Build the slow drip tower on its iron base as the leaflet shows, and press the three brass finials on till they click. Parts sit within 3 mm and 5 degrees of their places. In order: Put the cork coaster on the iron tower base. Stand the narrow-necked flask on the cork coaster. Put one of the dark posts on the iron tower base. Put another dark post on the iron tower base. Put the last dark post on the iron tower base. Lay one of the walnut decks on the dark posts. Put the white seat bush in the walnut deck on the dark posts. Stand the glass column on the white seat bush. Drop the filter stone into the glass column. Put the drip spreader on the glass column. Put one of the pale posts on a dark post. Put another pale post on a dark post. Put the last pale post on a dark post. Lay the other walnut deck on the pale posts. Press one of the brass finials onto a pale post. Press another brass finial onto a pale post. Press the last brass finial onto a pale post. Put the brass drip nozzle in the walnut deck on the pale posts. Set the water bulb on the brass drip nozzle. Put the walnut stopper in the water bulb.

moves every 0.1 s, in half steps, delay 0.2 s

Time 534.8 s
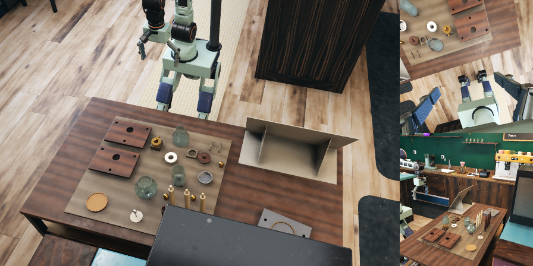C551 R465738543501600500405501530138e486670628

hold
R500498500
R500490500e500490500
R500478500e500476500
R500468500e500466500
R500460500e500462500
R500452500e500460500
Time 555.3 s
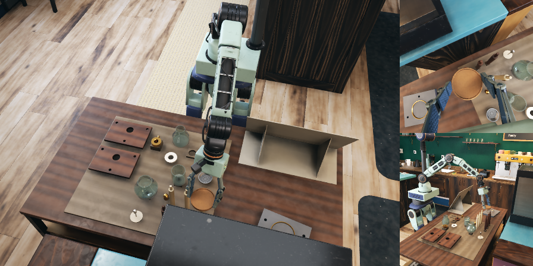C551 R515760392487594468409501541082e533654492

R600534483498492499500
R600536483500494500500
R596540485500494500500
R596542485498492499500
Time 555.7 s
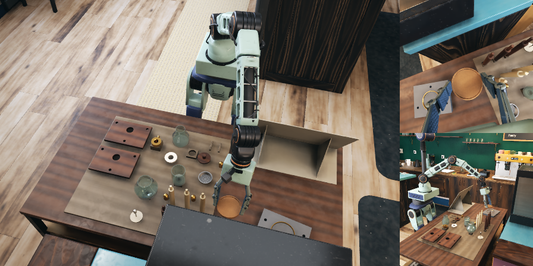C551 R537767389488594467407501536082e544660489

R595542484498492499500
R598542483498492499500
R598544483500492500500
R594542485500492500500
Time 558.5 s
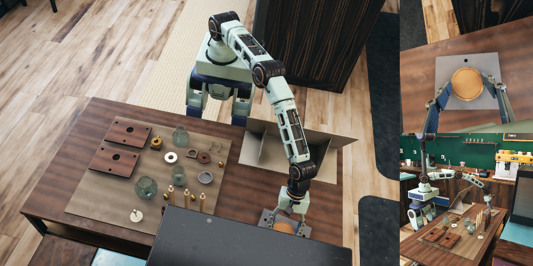C551 R584802382493594467403501525082e565700481

R500502500500500500516
hold
hold
hold
hold
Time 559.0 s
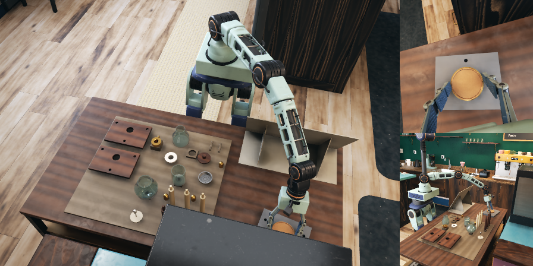C551 R584802382493594467403501525098e565700481

hold
R500486500
R498472503
R489456512
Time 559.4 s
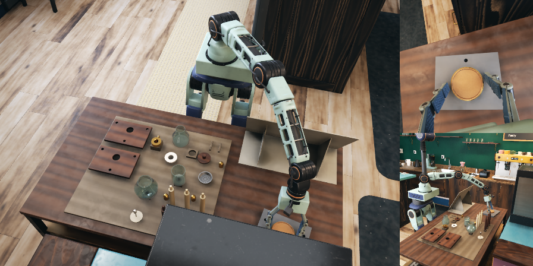C551 R584801382493594467403501525098e565699481

R479450522500500500468
R462446540
R446450560503500500500
R437450568
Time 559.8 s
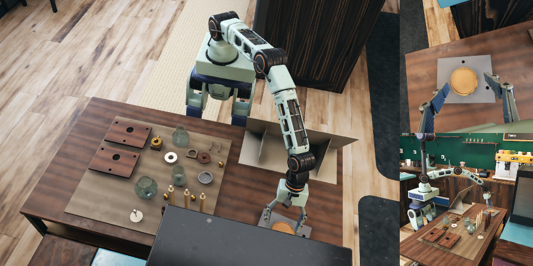C551 R580791387493594467403502524093e564682484

R435452572504500501500
R434452573
R434454573504500501500
R434454573
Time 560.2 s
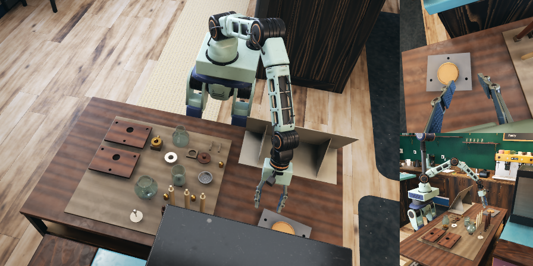C551 R566780403494594467403502524066e558659493

R431454574
R434460573504500501500
R433464575506500499500
R430468578
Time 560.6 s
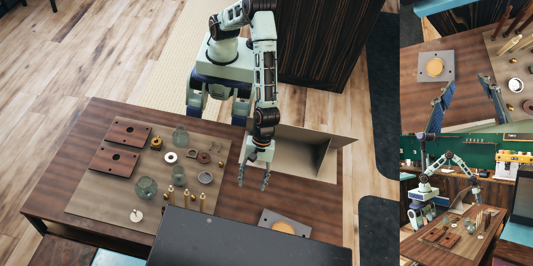C551 R551770419494595468403501523066e549643504

R428472579
R429480577504500501500
R429484577
R428490581
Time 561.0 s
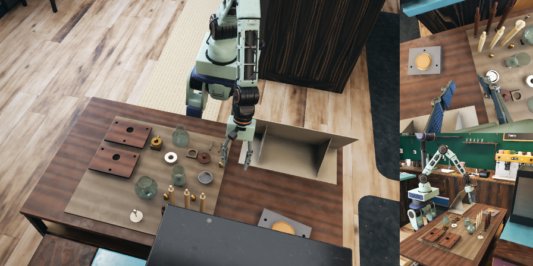C551 R536764436494595470403502523066e539632516

R429494580503500500500
R429502580504500498500
R428508581
R428512581504500501500
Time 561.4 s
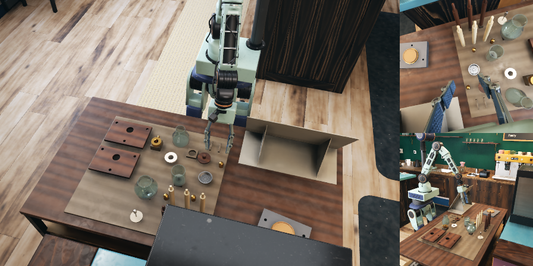C551 R522762452495595470403502523066e531627525

R429516580
R428520581503500500500
R428520581
R428520581503500500500
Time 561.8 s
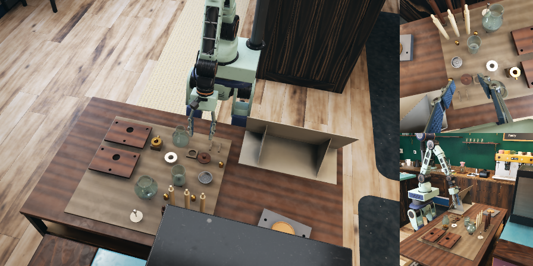C551 R504765472495596472403502522066e519623535

R431520576
R441522566503500500500
R454526551
R474528530
